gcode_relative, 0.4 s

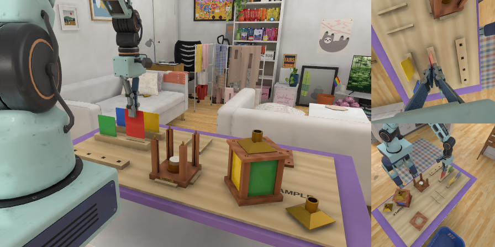R 520 175 143, 1 0 -100, -100 -1 -1, 2. Base. Camera -166 -337 406, 85 40 -34, 42 -91 0

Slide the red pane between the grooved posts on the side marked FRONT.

G91 G1 X-29.6 Y-44.4 Z57.5 A0.0 B0.0 C0.0 S0.1
